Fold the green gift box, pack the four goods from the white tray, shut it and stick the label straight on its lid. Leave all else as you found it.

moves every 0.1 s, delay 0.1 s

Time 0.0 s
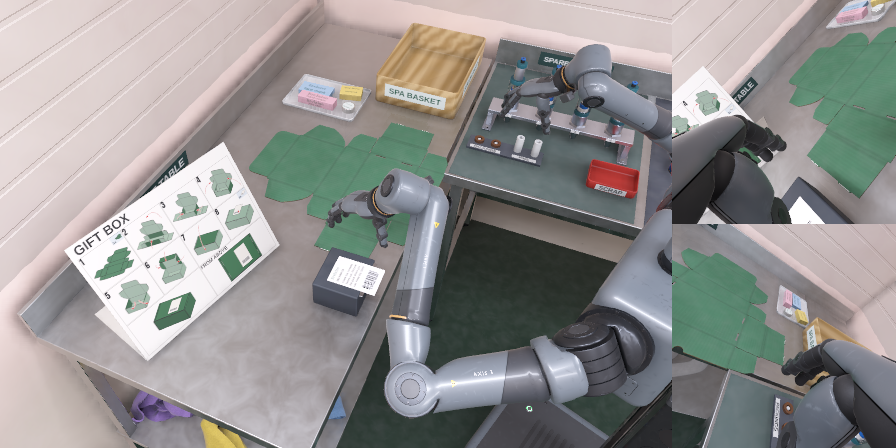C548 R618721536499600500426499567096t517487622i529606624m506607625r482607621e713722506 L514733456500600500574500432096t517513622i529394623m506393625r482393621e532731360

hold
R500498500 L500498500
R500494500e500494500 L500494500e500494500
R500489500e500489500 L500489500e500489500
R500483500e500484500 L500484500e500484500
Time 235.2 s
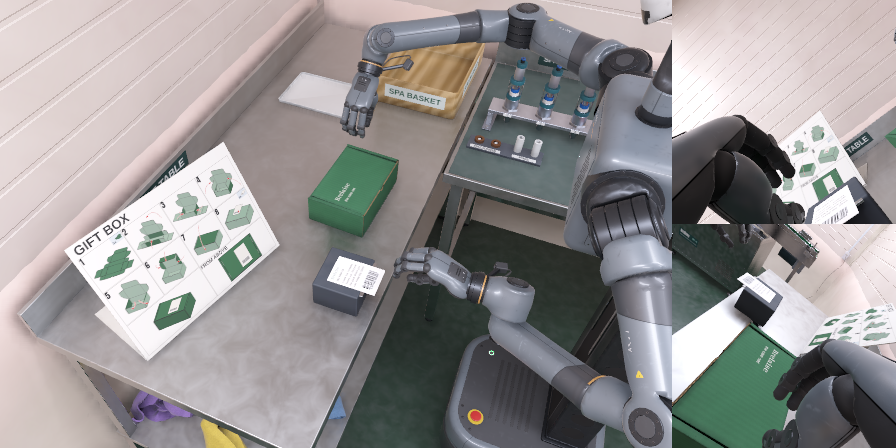C548 R516733545499600498454498411030t517523623i526570625m506570625r485571621e613673564 L537740432427561530557579477026t517474624i525432625m506432625r486432621e619705333

hold
hold
L493510503t500499500i500501500m500501500r500501500
L486520506
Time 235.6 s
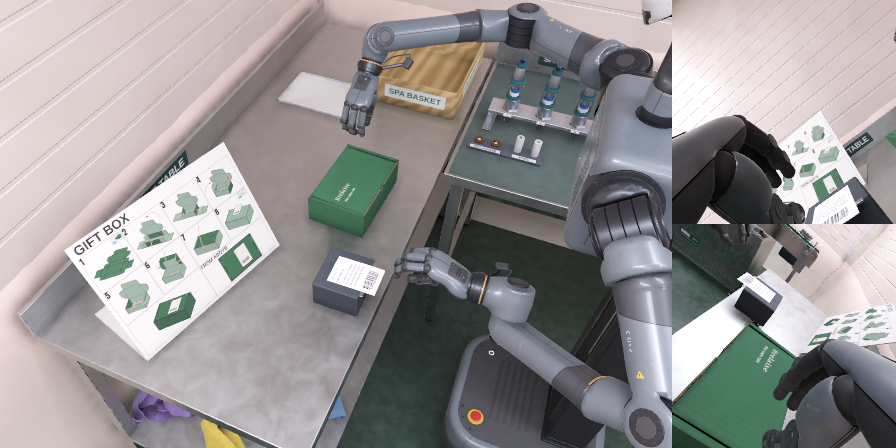C548 R516732545499600498454498411030t517523623i526570625m506570625r485571621e612672564 L537740432427561530557579477026t517474624i525432625m506432625r486432621e619705333

L481526508500499500500
L479528509
L479523508
L481516507
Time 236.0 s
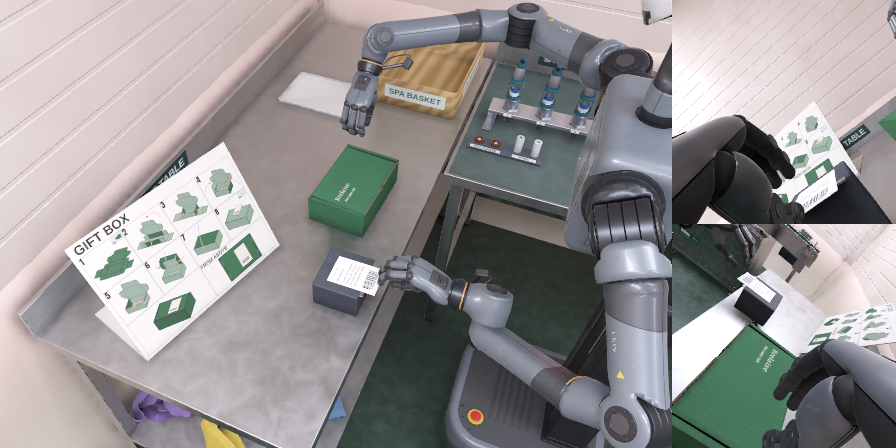C548 R516732545499600499454498411030t517523623i526570625m506570625r485571621e612672564 L528752436426561529557579477024t517473624i525433625m506433625r486433621e615714339

L482511507
L484509506t500498500i500503500m500503500r500502500
L491505503t500496500i499505500m500505500r500505500
L498500501t500496500i499506500m500505500
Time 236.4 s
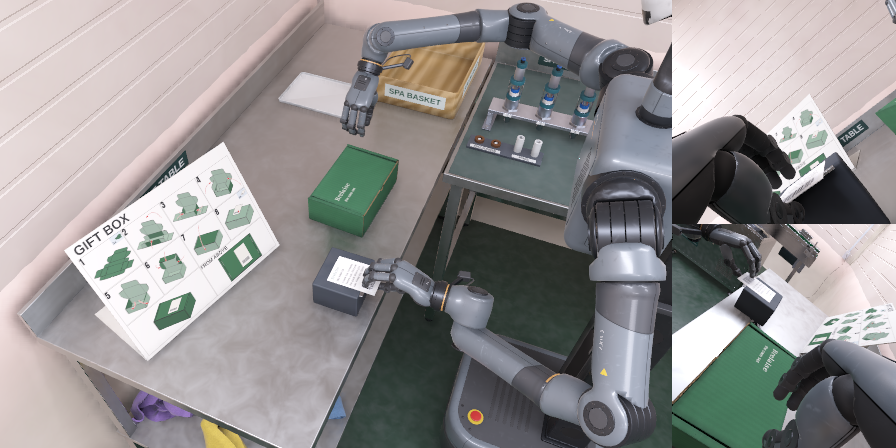C548 R516732545499600499454498411030t517523623i526570625m506570625r485571621e612672564 L521757438427561529557579477022t517472624i525435625m506434625r486434621e610720343

Lt500496500i499506500m500505500r500505500
L501497499t500496500i499506500m500505500r500505500
L500497499t500496500i499506500m500505500r500505500
L500498500t500496500i499506500m500505500r500505500
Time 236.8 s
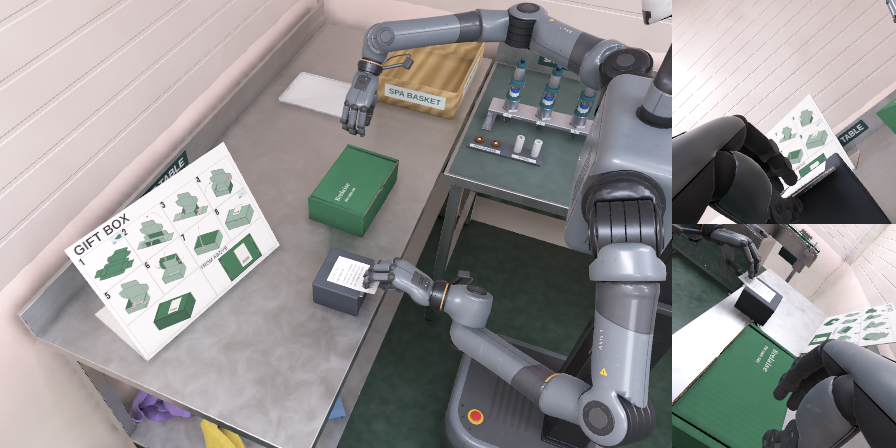C548 R517732545499600499454498411030t517523623i526570625m506570625r485571621e612672564 L521756438427561529557579477010t517468624i524442625m506440625r486440621e610720344

L500498500t500496500i499506500m500505500r500505500
Lt500496500m500505500r500505500
L500499500t500495500i500503499m500505500r500505500
Lt500495500
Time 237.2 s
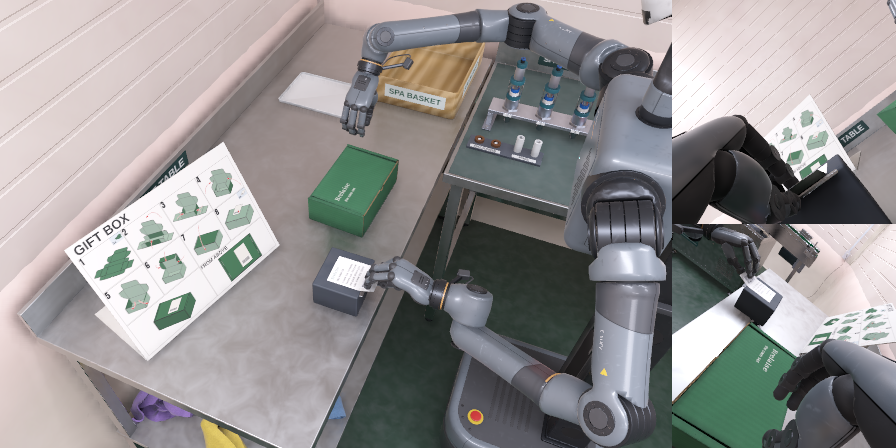C548 R516732545499600499454498411030t517523623i526570625m506570625r485571621e612672564 L521755438427561529557579477001t517464624i524447626m506446625r487446621e610720343

L500499500t500494500m500501500
Lt500496499i500505499m500502499r500505500
L499499500t501492497i499507498m500503498
L499498500t501489495i499509497m500505497r500502499
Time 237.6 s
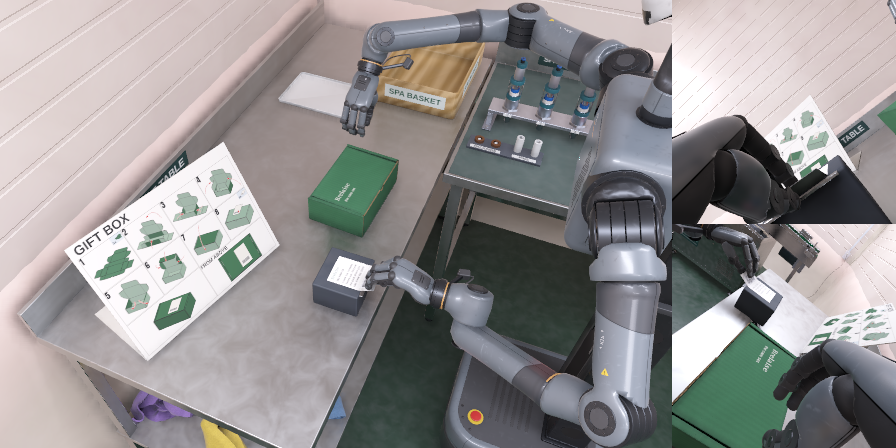C548 R516732545499600499454498411030t517523623i526570625m506570625r485571621e612672564 L521755438427561529557579477000t517463625i524448625m506447625r487449622e610720343

L500496500r500503499
L501494500t502487496m500504499
L504490499m500503499r500501499
L507485497r500501499
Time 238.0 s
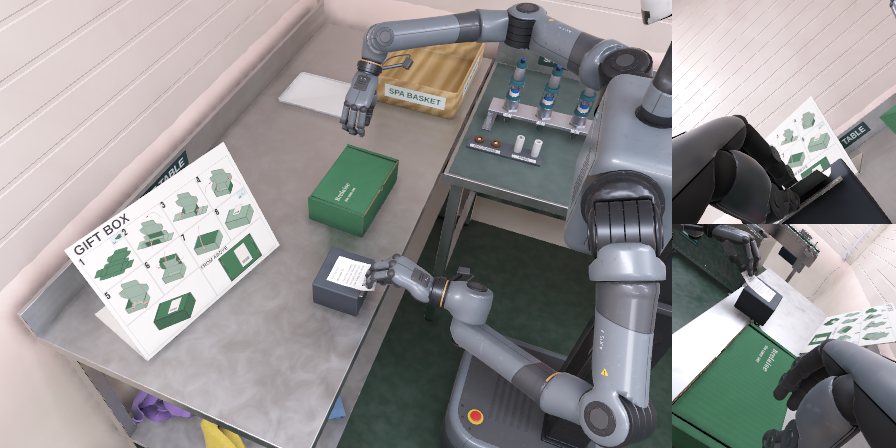C548 R516732545499600498454498411030t517523623i526570625m506570625r485571621e612672564 L521753439427561529557579477000t517462624i524449625m506449625r487452621e610720343

L510481496i499508497m500504498
L512479496t501489496r500499500
L513475496
L514473495
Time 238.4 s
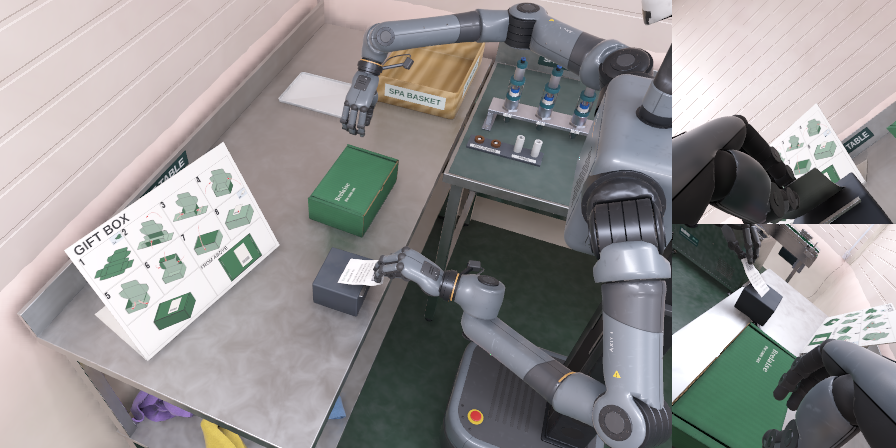C548 R516732545499600498454498411030t517523623i526570625m506570625r485571621e612672564 L525744437427562529557579477000t517461624i524449625m506448625r487452620e614716340

L514474495e508484489
L512478496e506486491
L507487497e504492495
L502496499e501498499
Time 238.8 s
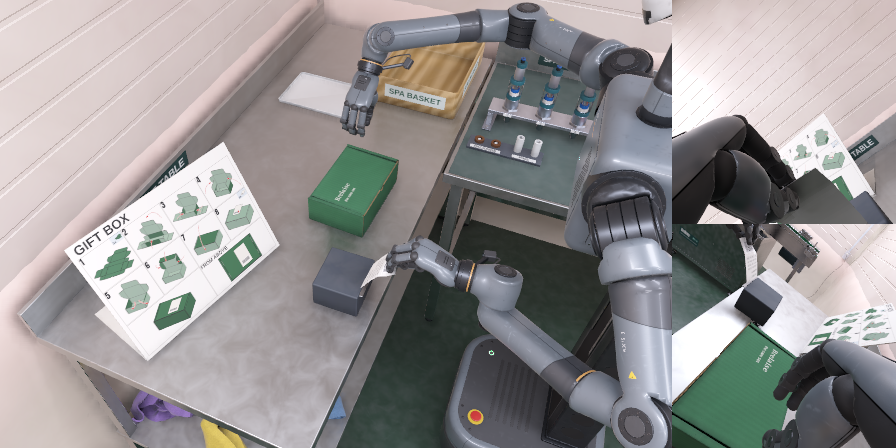C548 R517732545499600498454498411030t517523623i526570625m506570625r485571621e612672564 L531734435427561529557579477000t516461624i524450625m506448625r487451620e618710336

R500500500
hold
L500500502
L498499513
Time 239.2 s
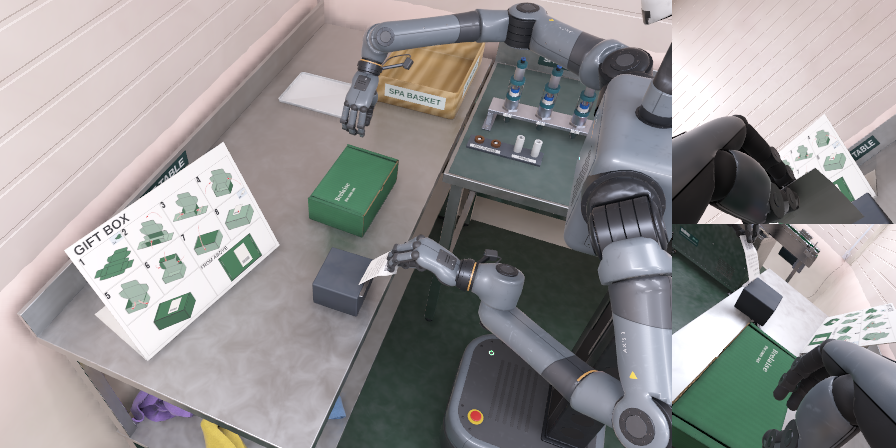C548 R516732545499600499454498411030t517523623i526570625m506570625r485571621e612672564 L531734435427561529557579477000t516461624i524450625m506448625r487451620e618709335

L496497527
L494496539
L493495547
L493496550e477538543
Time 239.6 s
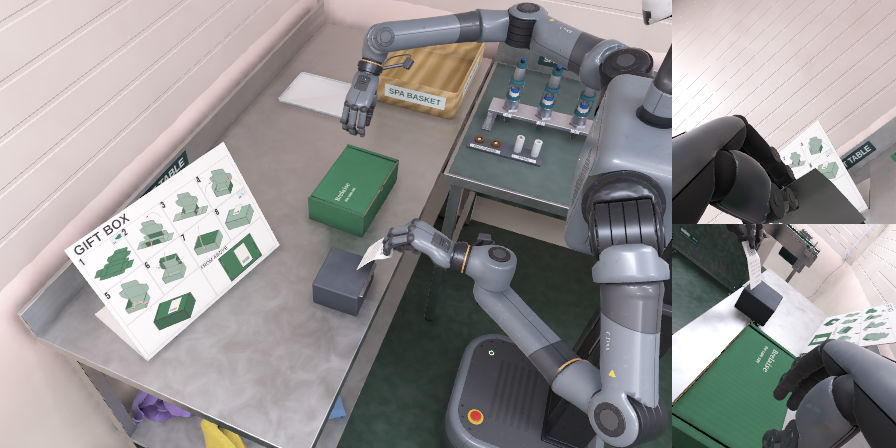C548 R517732545499600499454498411030t517523623i526570625m506570625r485571621e612672564 L529732448426561529557579478000t516461624i524450625m506448625r487451620e615721344

L494497551500501500500
L493499550500502500500
L493499550
L493500550500502499500
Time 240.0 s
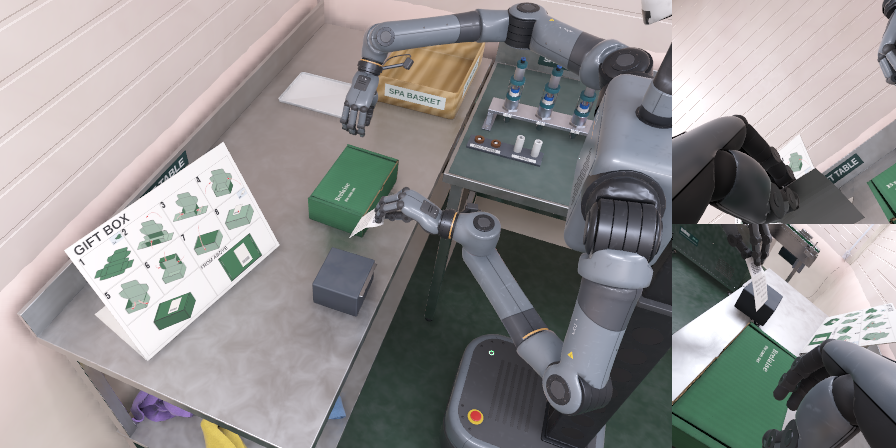C548 R517732545499600499454498411030t517523623i526570625m506570625r485571621e612672564 L526731470427561530557579477000t516461624i524450625m506448625r487451620e605736364

L493500550500502500500e478511544
L493500550500502500500
L492499549500502500500
L492499549500502500500e480501543
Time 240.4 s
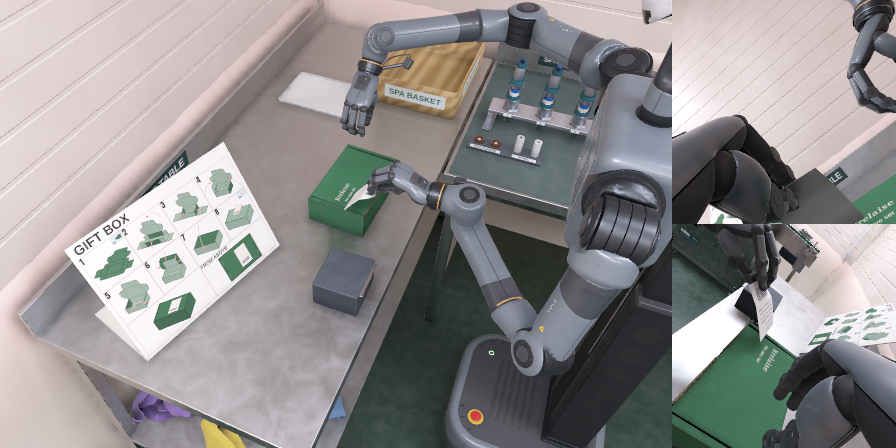C548 R516732545499600499454498411030t517523623i526570625m506570625r485571621e612672564 L523731492428561532556579475000t516461624i524450625m506448625r487451620e596741384

L493500549500502500500e468493538
L492500549501502499500e457485535
L491499548e456480535
L492499541500501500500e471483533
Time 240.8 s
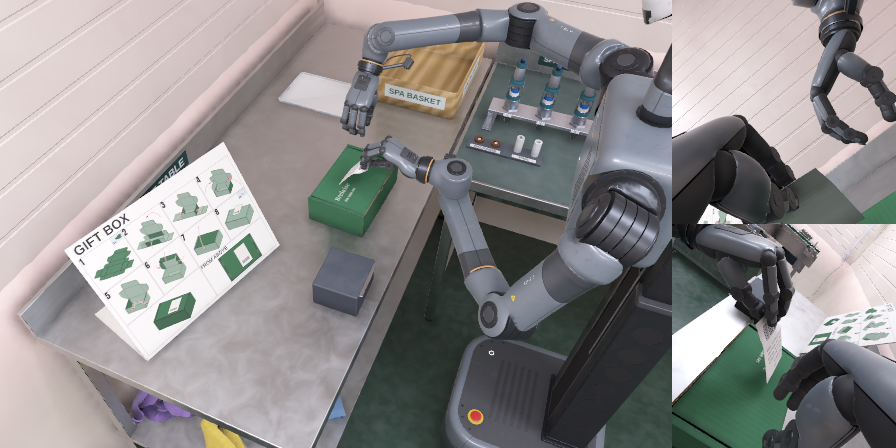C548 R517732545499600499454498411030t517523623i526570625m506570625r485571621e612672564 L520731514429561534556579474000t516461624i524450625m506448625r487451620e583738402

L495499532
L498499518500501500500
hold
hold
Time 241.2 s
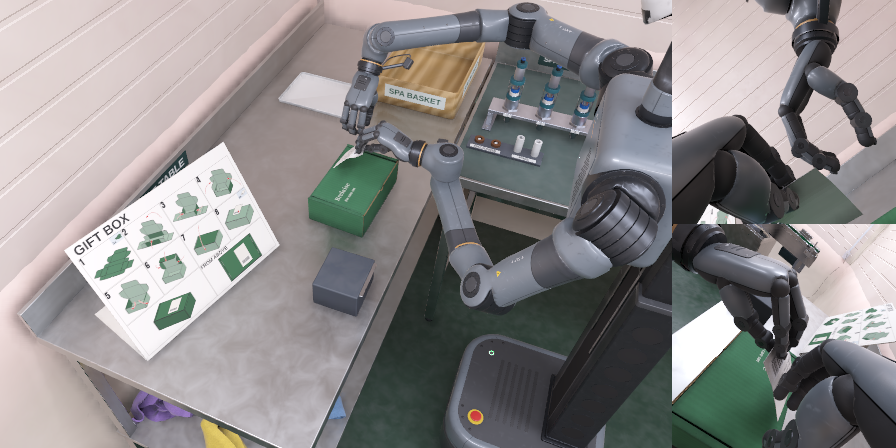C548 R517732545499600498454498411030t517523623i526570625m506570625r485571621e612672564 L518731526429561534555579473000t516461624i524450625m506448625r487451620e575733414

hold
L499511500
L499522501t503489497i499507498m500505498
L503525499
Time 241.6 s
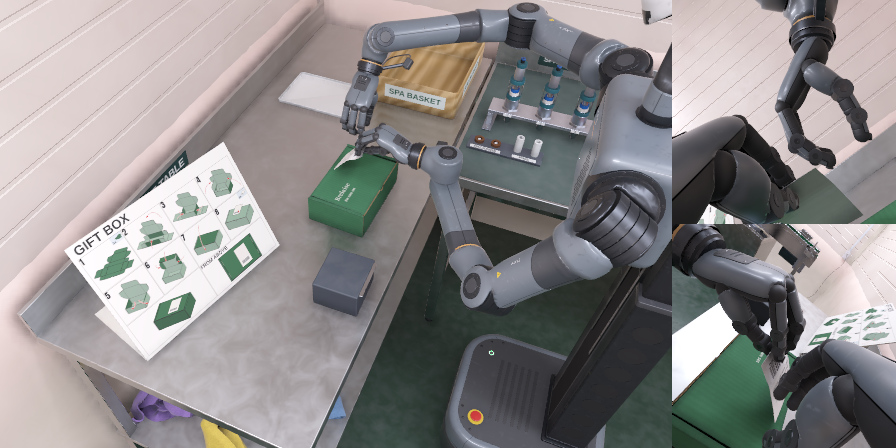C548 R516732545499600499454498411030t517523623i526570625m506570625r485571621e612672564 L517734526429561534555579473000t516461624i524450625m506448625r487451620e575733414

L507522496
L509521494
L509520494
L508520496
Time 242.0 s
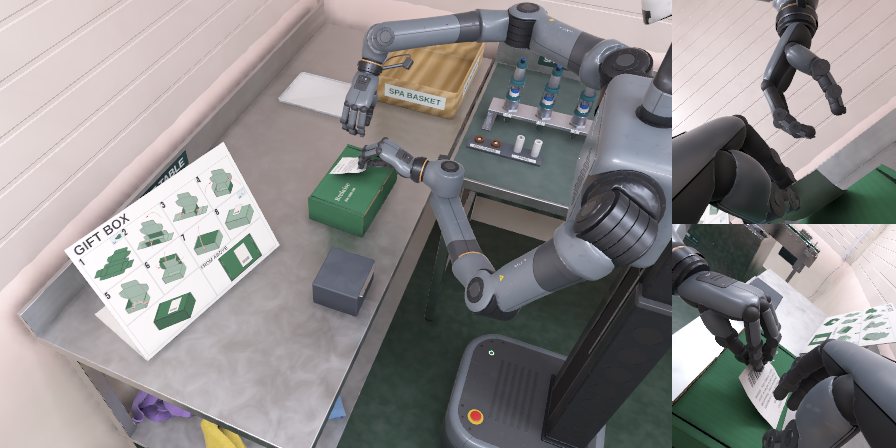C548 R516732545499600499454498411030t517523623i526570625m506570625r485571621e612672564 L520744524429561534555579473000t517462624i524451625m506449625r487451620e577735412

L506517497
L503511498
hold
hold
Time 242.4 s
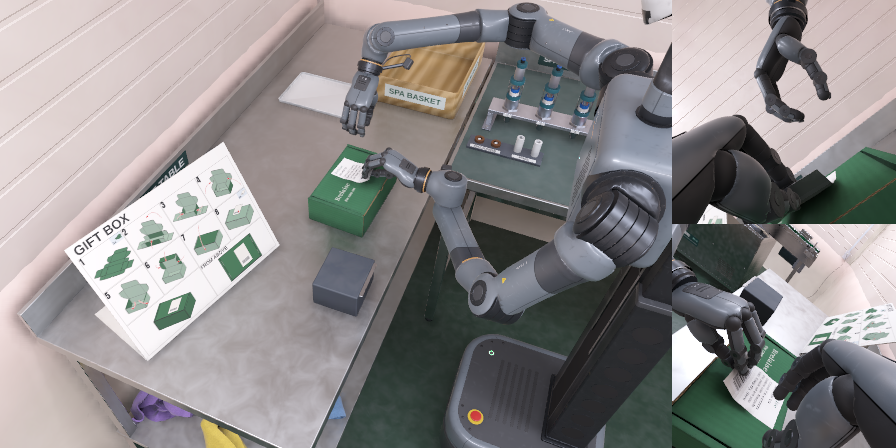C548 R516732545499600498454498411030t517523623i526570625m506570625r485571621e612672564 L522750523429561534555579473000t517462624i524451625m506449625r487451620e579736410

hold
hold
L504500501500497500500
L507500502500494500500t502487496i500505499
hold
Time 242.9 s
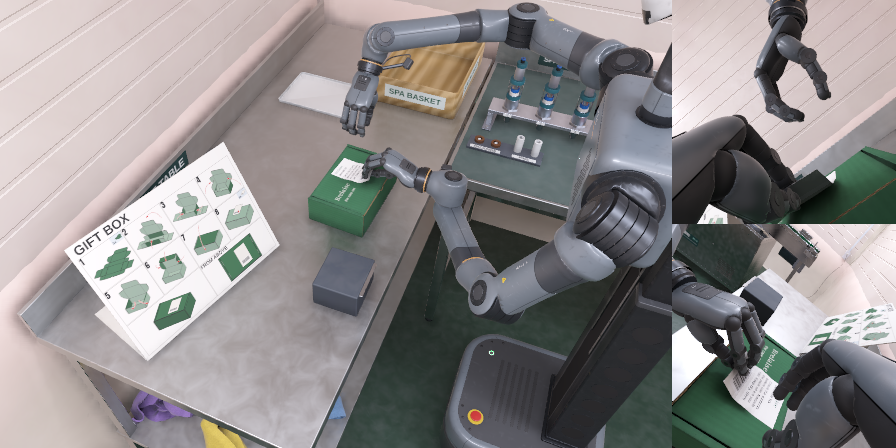C548 R516732545499600499454498411030t517523623i526570625m506570625r485571621e612672564 L523750523428561533556579474000t517462624i524451625m506449625r487451620e580736411

L502499501
hold
hold
hold
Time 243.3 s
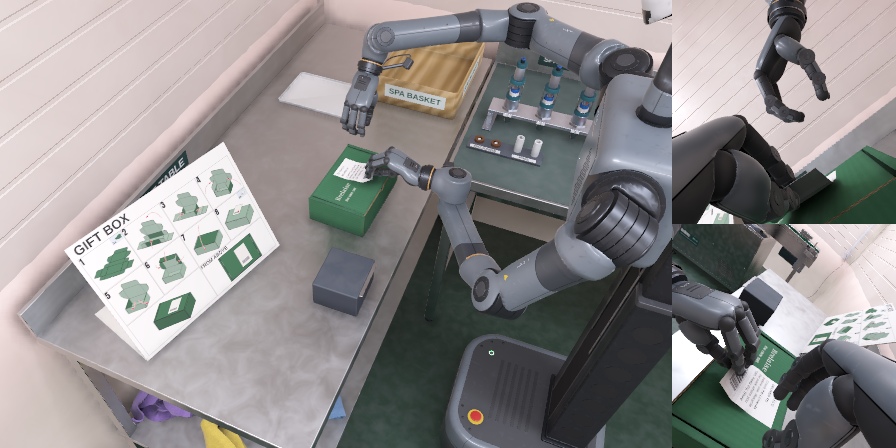C548 R516732545499600498454498411030t517523623i526570625m506570625r485571621e612672564 L524750524427562531557579476000t517461624i524449625m506448625r487451620e581736413

hold
hold
L501500501
hold
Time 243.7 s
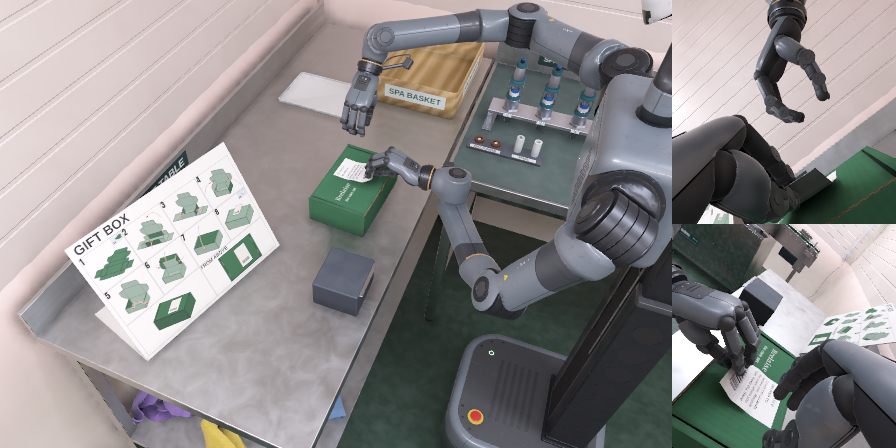C548 R516732545499600498454498411030t517523623i526570625m506570625r485571621e612672564 L524749524427561531557579476000t517461624i524449625m506448625r487451620e581736413

L501499500
hold
hold
R496509490500499500500
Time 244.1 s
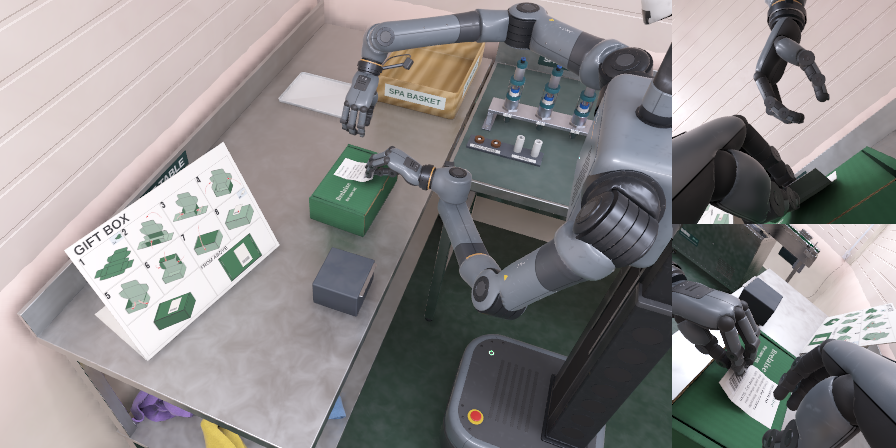C548 R516732545499600498454498411030t517523623i526570625m506570625r485571621e612672564 L524749524427561531556579476000t517461624i524449625m506448625r487451620e581736413

R491519478e487507492
R487528469500498500500e484510488
R485531467500498500500 L500500500e497498500
R489533474
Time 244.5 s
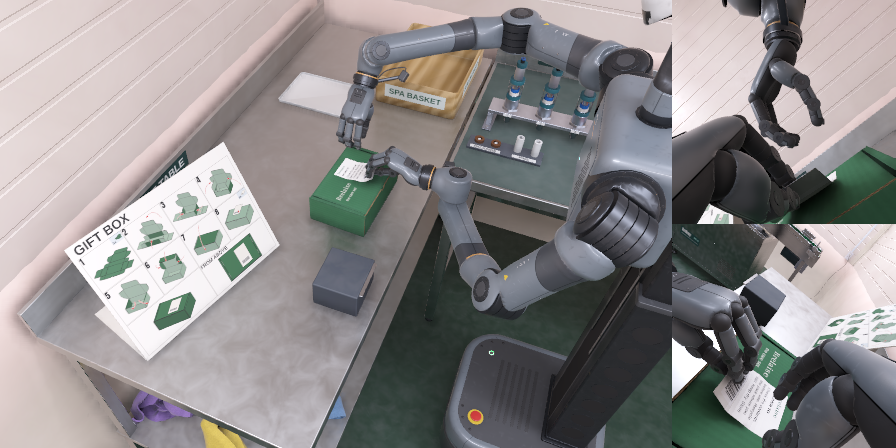C548 R513740537499600498455498411030t517523623i526570625m506570625r485571621e608675561 L524749524427561531556579476000t517461624i524449625m506448625r487451620e581737413

R494531484500499500500
R498525493
R499516498
R500508500
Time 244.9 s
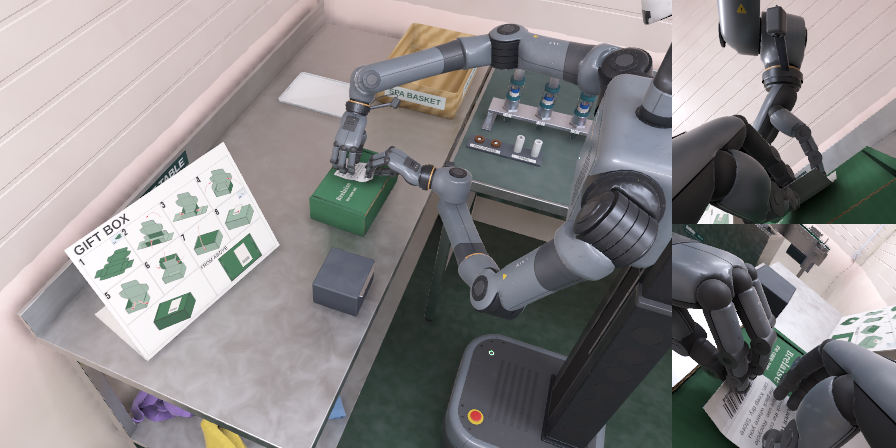C548 R510753529500600498457498410030t517523623i526570625m506570625r485571621e602682555 L524749524427561531556579476000t517461624i524449625m506448625r487451620e581736413

hold
R501506501501500500500
hold
Lt501491497i500505498m500504497
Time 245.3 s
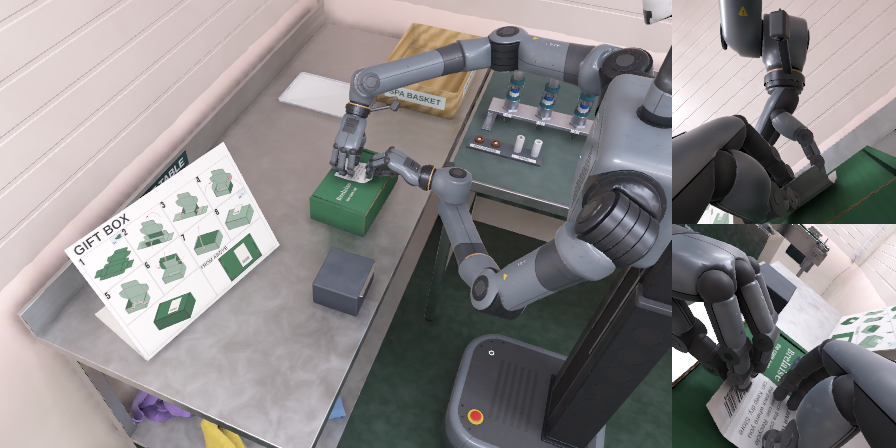C548 R509753529499600498457498410030t517523623i526569624m506570625r485571621e602682555 L524750524427561531557579476000t517461624i524449625m506448625r487451620e580736413

Ri500502501 Lt500497499i500502499m500501499
L500498500t500501500i500499500m500499500
L500497500t500501500m500499500r500498500
Rt500500501 L500496500t500501500i500497500m500498500r500497500
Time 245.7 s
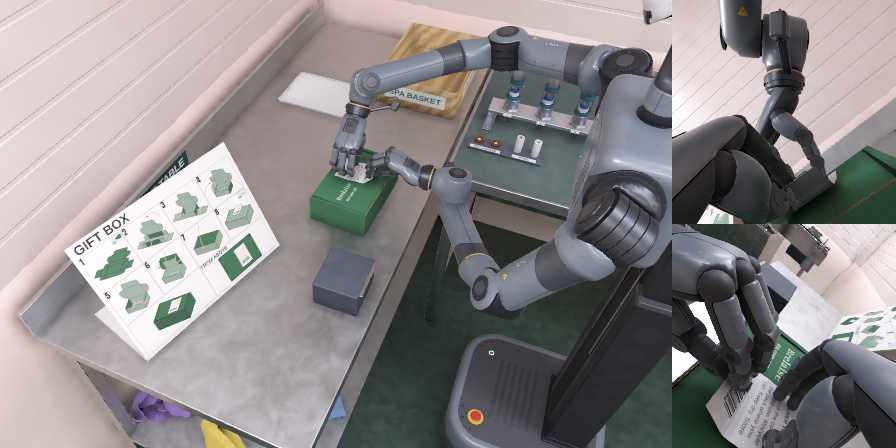C548 R509753529499600498457498410030t517523623i526569624m506570625r485571621e602682555 L524749524427561531557579476000t517463624i524449625m506448625r487451620e580736413

L501495500t500501499i500497500m500497500r500496500
Ri500503501 L501495500t500504499i501492500m500492500r499492500
L501496500t500508498i501488500m500488500r499488501
L501496500t500513498i501485500m500487500r499484501
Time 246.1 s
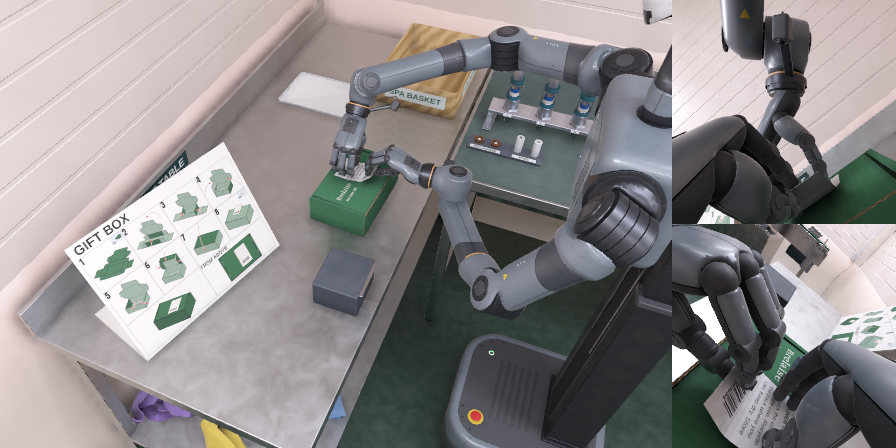C548 R509753529499600498457498410029t517524624i526569625m506570625r485571621e602682555 L524748524427561531556579476007t517468625i524445625m506445625r487447620e580736413

Lt501512498m500489500r499487501
Ri500503501 L501498500t501509498m500494500
Rt500500499
Rt499500499 Lt500501499i500499500
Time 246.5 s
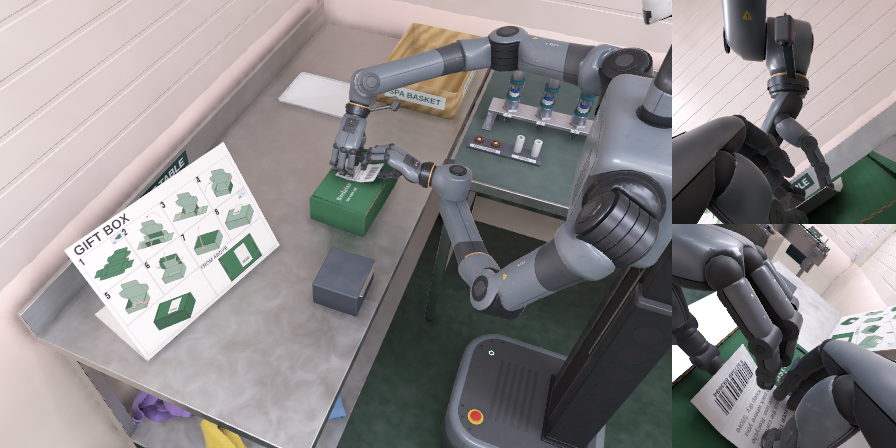C548 R509753529499600498457498410030t517524624i526570625m506570625r485571621e602682555 L524747524427561531556579476035t517482623i526431625m506431625r485431621e580736413

R501506501i500503500 Lt500499500
Lt500498500
L508499497t500496501
L516499493t500496501
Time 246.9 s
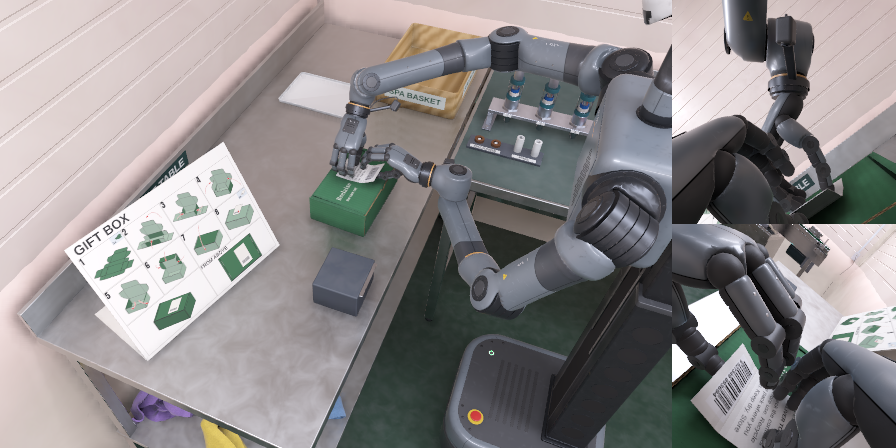C548 R510753529499600498457498410030t517524623i526570625m506570625r485571621e602683555 L524747524427561531556579476037t517483622i526430625m506430625r485430621e580736413

L522499491t500496501
Ri500499500 L523499490t500497500
Rt498498501i500498500 L516500492
Lt499499500
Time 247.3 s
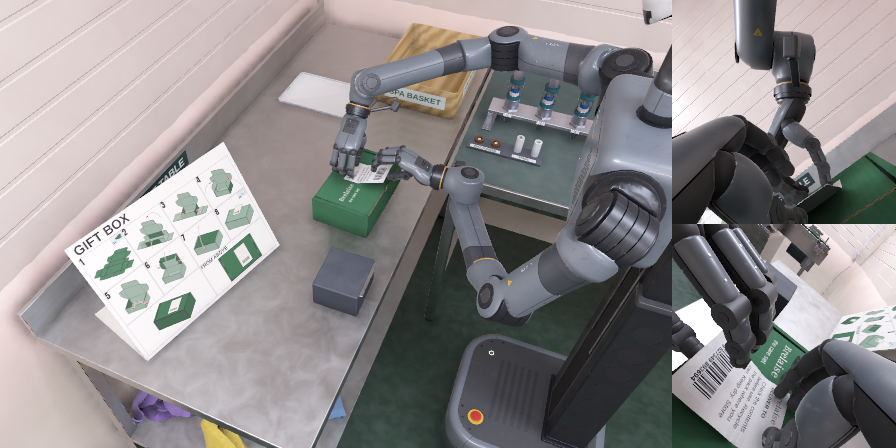C548 R510753529499600498457498410029t518525623i526572625m506570625r485571621e602682555 L532746521427561531556579476032t518478624i526430625m506430625r485430621e584738410

Rt498497501i500498500 L501500499
hold
Rt497496501
Lt500499500
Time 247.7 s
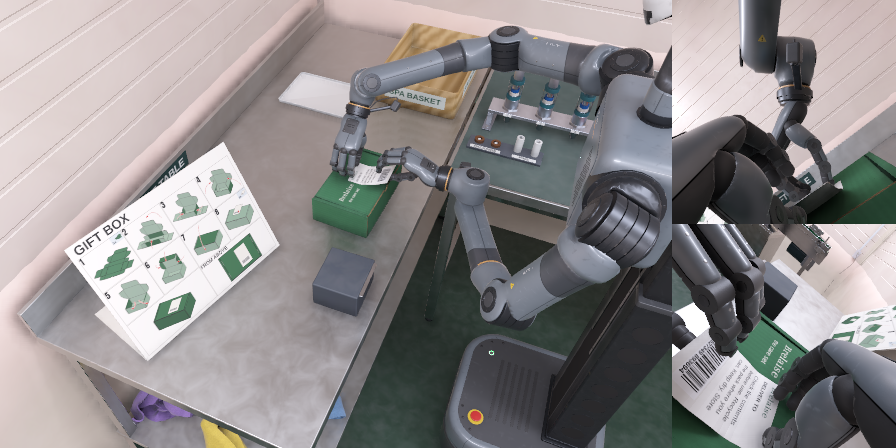C548 R510753529499600499457499410028t517525623i526570625m506570625r485571621e602682555 L534746520427561531556579476031t517477624i526430625m506430625r485430621e585739409

L498502501
Rt498495500 L497503501
hold
hold
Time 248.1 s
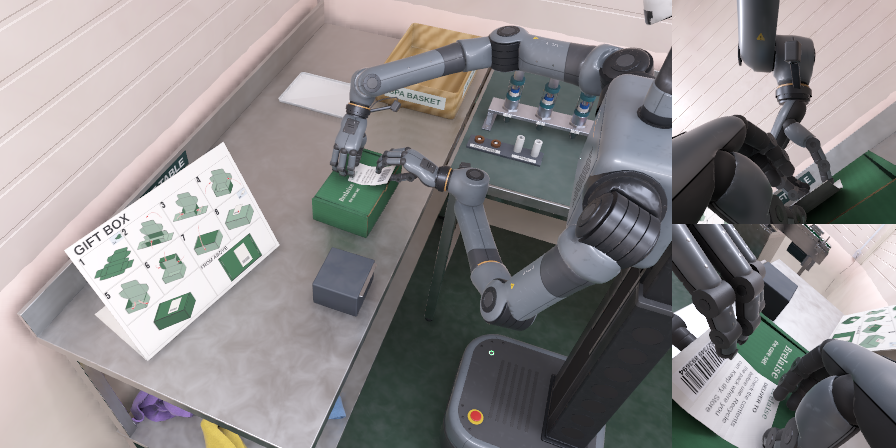C548 R510753528499600499457499410029t517525623i526569625m506570625r485571621e602682555 L533746520427561531556579476030t517477624i526430625m506430625r485430621e585738409

Ri500501500
Rt498495501
hold
L497501502
Rt498494501 L495501503
L494500504
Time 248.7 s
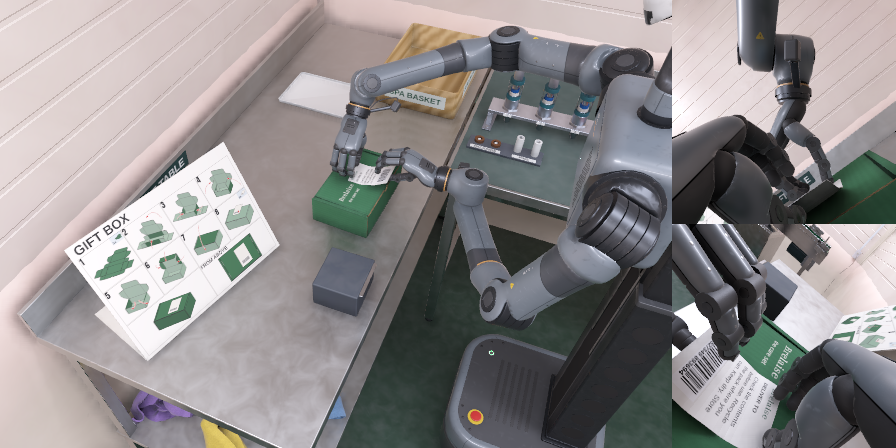C548 R510753528499600499457499410029t517524623i526570625m506570625r485571621e602682555 L533747520427561531556579476030t517477624i526430625m506430625r485430621e585738409

L494500505
L495500505
L496501503
L497501502
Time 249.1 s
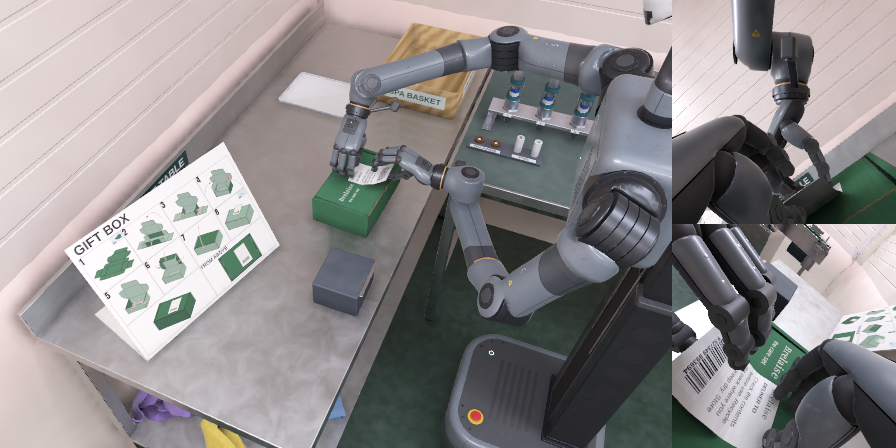C548 R510753528499600499457499410030t517524623i526570625m506570625r485571621e602682555 L531746521427561531557579476030t517477624i526430625m506430625r485430621e584738411

hold
Rt498494501
hold
hold
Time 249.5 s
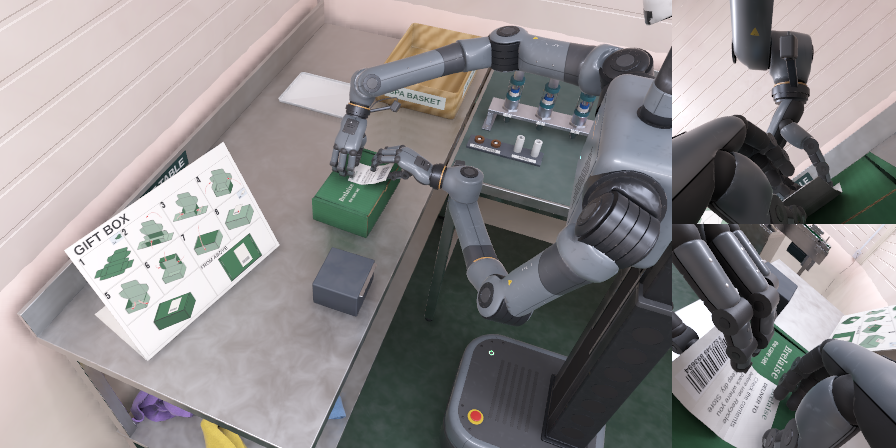C548 R510753528499600499457499410030t517524623i526570625m506570625r485571621e602682555 L530746522427561531557579476030t517477624i526430625m506430625r485430621e583738411

hold
Rt498493501
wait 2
L500501501t500495500i500505500m500506500r500505500
hold
L501502501i500505500m500506500r500505500
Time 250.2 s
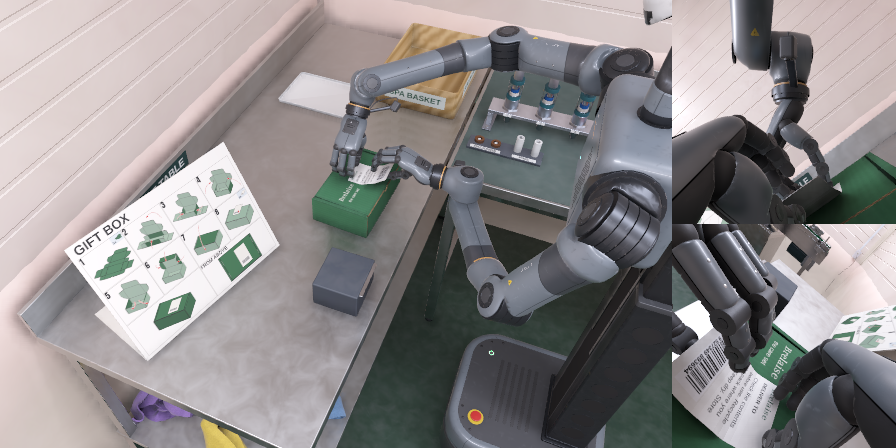C548 R510753528499600499457499410030t517524624i526570625m506570625r485571621e602682555 L531746522427561531556579476026t517475624i525432625m506433625r486432621e583738411

L501503500t500496500i500505500m500506500r500505500
L501504500t500496500i500505500m500506500r500505500
L501504500t500496500i500505500m500506500r500505500
L501504500t500496500i499506500m500506500r500506500
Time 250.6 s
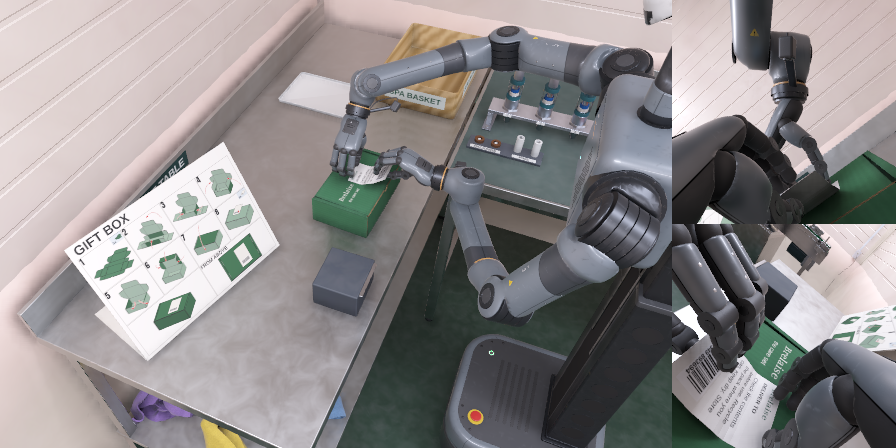C548 R510753528499600499457499410030t517524624i526570625m506570625r485571621e602682555 L531747521427561531556579476014t517469624i525438625m506440625r486438621e584738411

L501503500t500496500i499505500m500506500r500506500
L500503500t500496500i499506500m500506500r501506500
L500503501t500495500i499506500r501506500
L500503501t500495500
